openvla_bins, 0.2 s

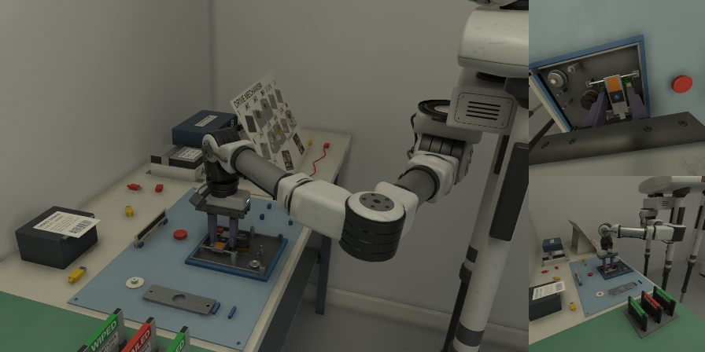R -92 140 1018, -3 91 42, -95 -15 27, 35. Base. Camera 584, 3 -91 -42

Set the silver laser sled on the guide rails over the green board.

128 126 127 128 128 128 93 128 128 128
